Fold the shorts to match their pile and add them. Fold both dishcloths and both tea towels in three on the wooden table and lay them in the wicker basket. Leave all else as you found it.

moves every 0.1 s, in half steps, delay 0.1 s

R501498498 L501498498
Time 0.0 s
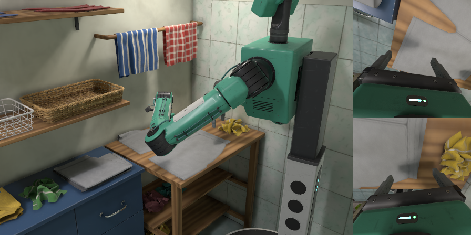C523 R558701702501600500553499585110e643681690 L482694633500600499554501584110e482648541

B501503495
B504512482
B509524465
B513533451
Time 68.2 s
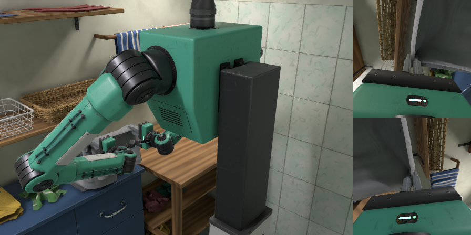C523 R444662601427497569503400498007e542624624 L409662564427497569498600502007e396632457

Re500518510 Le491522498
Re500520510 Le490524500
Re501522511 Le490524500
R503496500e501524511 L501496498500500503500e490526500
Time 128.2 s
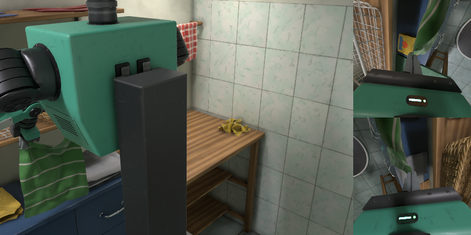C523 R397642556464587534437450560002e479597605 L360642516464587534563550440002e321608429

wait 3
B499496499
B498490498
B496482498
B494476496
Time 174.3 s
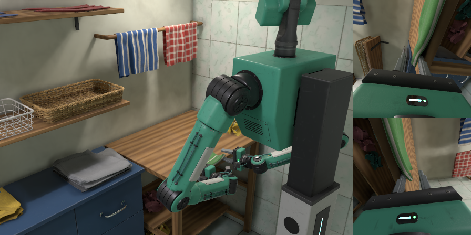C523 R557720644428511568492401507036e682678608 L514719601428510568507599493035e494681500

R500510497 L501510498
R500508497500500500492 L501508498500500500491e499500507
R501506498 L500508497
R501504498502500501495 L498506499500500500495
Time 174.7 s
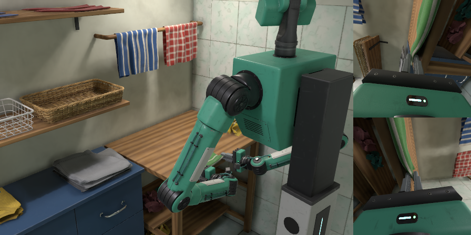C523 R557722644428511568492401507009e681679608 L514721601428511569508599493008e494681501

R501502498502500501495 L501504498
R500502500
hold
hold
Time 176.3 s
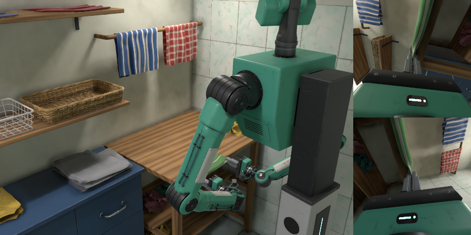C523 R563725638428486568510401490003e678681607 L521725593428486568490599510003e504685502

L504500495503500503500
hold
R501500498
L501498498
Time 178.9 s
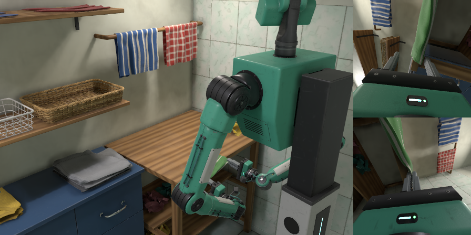C523 R564725638428483568512401488003e678681607 L523728592430475566481597517070e507687505

L495502503503500500500
L487506510
L484502513
L487498513
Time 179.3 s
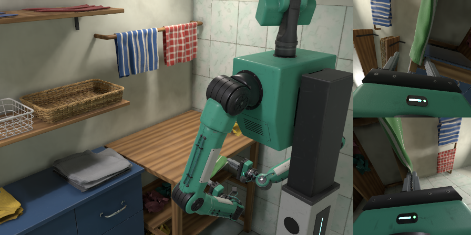C523 R564725638428483568512401488003e678681607 L520729594430474566481597518070e507687506

L488494511
L491492508500500500497
L495490503
L497486500
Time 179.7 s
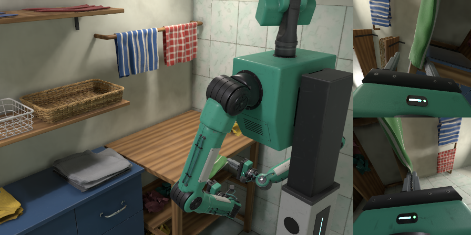C523 R564725638428483568512401488003e678681607 L518727596430474566481597518067e505686507

L498484499498500499500
L498484499498500499491
L501486498498500499500
L501488498497500497492
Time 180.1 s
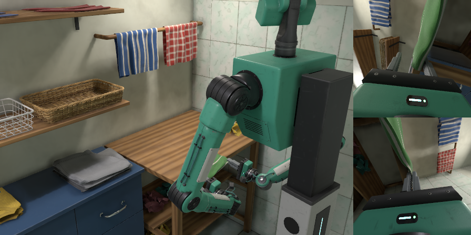C523 R564725638428483568512401488003e678681607 L518724597429476566482597517058e503686506

L501490498498500496500
L501494498498500496489
L501496498495500496500
L500498497494500495489
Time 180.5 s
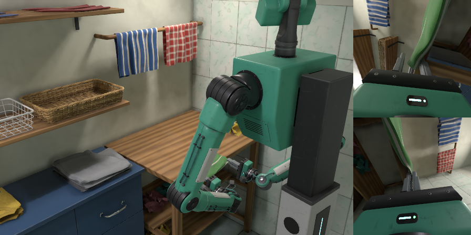C523 R564725638428483568512401488003e678681607 L518723597429480567485598514039e502685504

L498500499495500493500
L499502502495500493500
hold
hold
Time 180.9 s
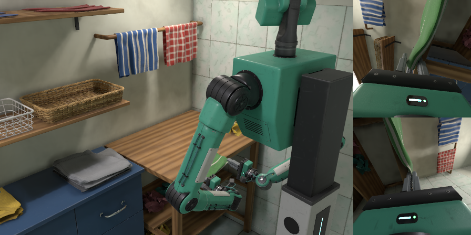C523 R564725638428483568512401488003e678681607 L518723597428485568489599510028e502685503

hold
L504496495498502499500
L506496492498502499497
L506496492500500500496
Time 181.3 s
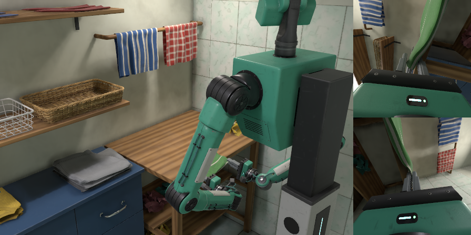C523 R564725638428483568512401488003e678681607 L519723596428486568490599509025e501684502

L504498495500500500490
L501500498498500499500
L500504497498500499494
L498506499500500497500
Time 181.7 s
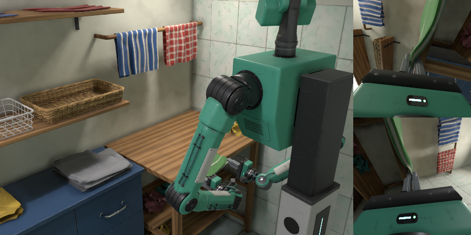C523 R564725638428483568512401488003e678681607 L519723596428487568491599509008e501685502

L500508500498500496495
L500506500
L500504500498500499500
hold
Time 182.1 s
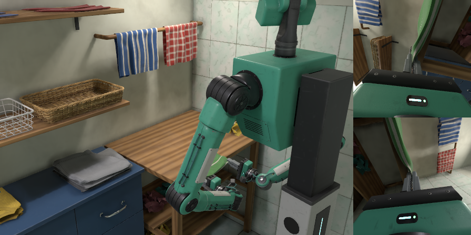C523 R564725638428483568512401488003e678681607 L519725596428489569493599508004e502685502

L500500497
hold
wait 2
R500496497502500504512
R501496496503500505527
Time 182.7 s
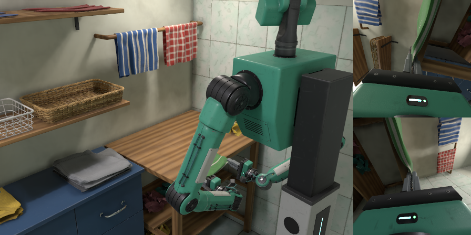C523 R564725638429483568512401488003e677681607 L519725596428490569493599507004e502685502

R501496496503500505500
R501496496503500505515
R500498497505500504500
R501500498505500504513
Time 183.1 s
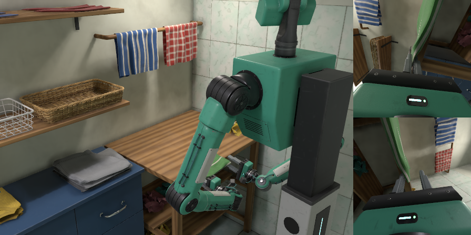C523 R564725637429479567516402485045e676681607 L519725596428490569493599507004e502685502

R503504497
R501508496502500504512
R501512498503500505500
R500514500
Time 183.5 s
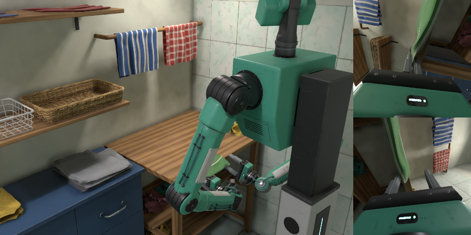C523 R564726637430475567519403483070e674682607 L519725596428490569493599507004e502685502

R493512505502500501500
R486506511
R483498515
R484492513500500500497
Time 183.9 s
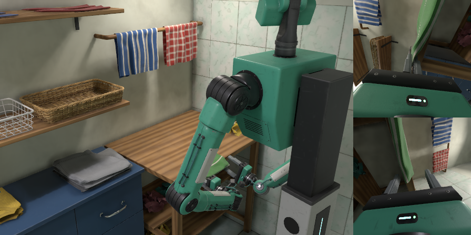C523 R562728639430473566520404482070e670684607 L519725596428490569493599507004e502685502

R491488508498500499500
R497484503
R500484500500500497500
R500484500500500497491
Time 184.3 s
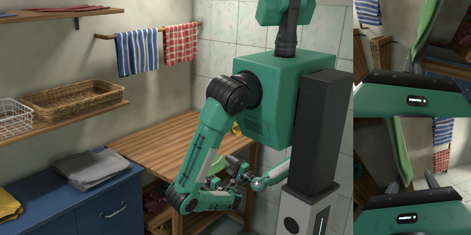C523 R560726641430474567519403483067e671683608 L519725596428490569493599507004e502685502

R501486498497500497500
R503488497497500497492
R503490497497500497500
R503492497497500497489
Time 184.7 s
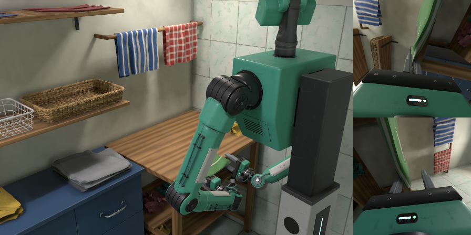C523 R560723641429477567517403485050e674682608 L519725596428490569493599507004e502685502

R503496497497500495500
R503498497495500493489
R501498496495500493500
R503500497494500495500
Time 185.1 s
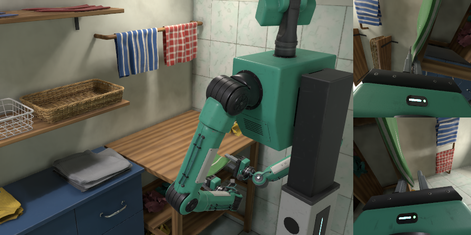C523 R560723640429482568513402488028e676681608 L519725596428490569493599507004e502685502

hold
hold
hold
R500502500500500497491
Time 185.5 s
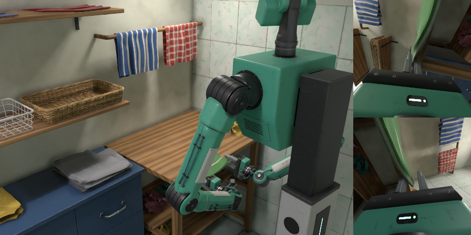C523 R561723640428485568511401490028e677681608 L519725596428490569493599507004e502685502

R499506502498500496482
R497508500
R497506500498500499495
R498504499498500496495
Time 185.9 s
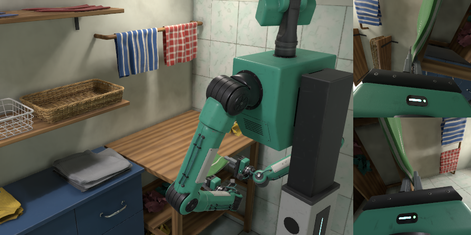C523 R560725641428488568509401492004e677681608 L519725596428490569493599507004e502685502

R501502498
hold
hold
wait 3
R500496500 L501496498
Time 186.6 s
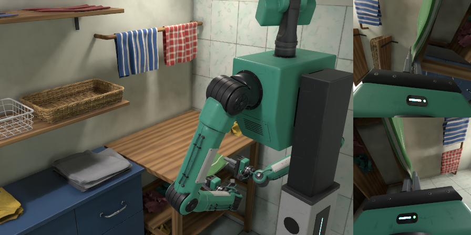C523 R560725641428489568508401492004e677681608 L519725596428490569493599507004e502685502

R500488500e500490503 L501488498e500490500
R500476497e499476502 L501476498e500476500
R500464497e500464500 L501464498e500464500
R501456498e503458500 L501456498e498460499
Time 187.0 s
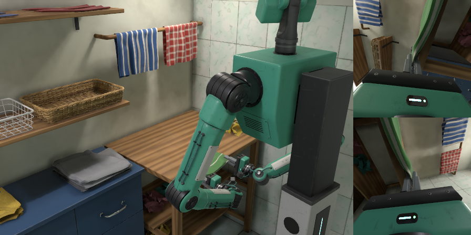C523 R560720641428489568508401492004e677676608 L519720596428490569493599507004e502680502

R501448498e507456501 L500448497e495458496
R501452498e504458501 L500452497e497458497
R500454497e502458501 L500456500e500460500
R500456497e500458500 L500458500e500460500
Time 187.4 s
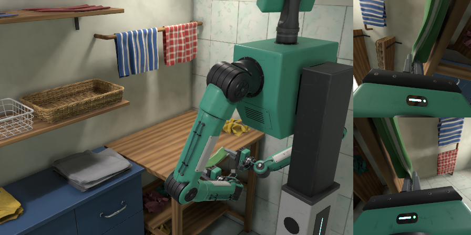C523 R560710641428489568508401492004e678667608 L519710596428490569493599507004e501671501

R500460500500500500500e500460500 L501460498e500460500
R500462500e500460500 L501460498e500460500
R500458497e500460500 L501458498e500460500
R500460497e500460500 L501460498e500460500
